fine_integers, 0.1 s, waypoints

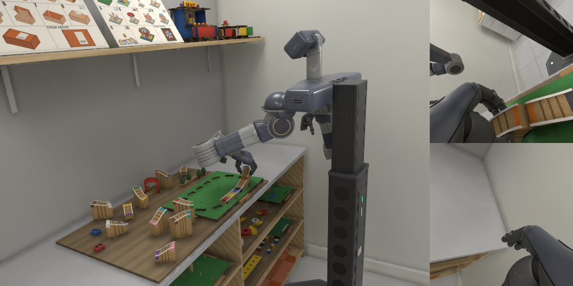R 299 -522 172, 0 0 -100, 83 -56 0, 96, tips 15 -12 123, 21 106 124, 4 106 125, -13 107 122, -28 104 102. L 374 29 88, 21 -36 -91, 88 48 1, 31, tips 15 -24 124, 23 -70 125, 6 -70 125, -10 -43 56, -22 -42 51. Base. Camera -551 1346 725, 62 -73 -28, -78 -63 -8
29923,-52193,17219,27771,14658,-77,9600,1495,-1204,12306,2111,10566,12424,396,10634,12532,-1254,10670,12162,-2814,10437,10222,37422,2923,8790,14023,23642,-2978,3114,1470,-2398,12392,2348,-7003,12524,602,-7022,12542,-999,-4302,5557,-2188,-4160,5124,0,0,0

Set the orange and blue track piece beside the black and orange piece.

29970,-52169,17212,27714,14788,-58,9600,1492,-1200,12307,2112,10562,12425,393,10631,12533,-1256,10666,12164,-2815,10434,10224,37371,3156,8755,13810,23621,-3281,1660,1680,-3675,12097,2329,-6357,12323,558,-6374,12286,-1015,-4286,5551,-2122,-4064,5200,-28,28,1
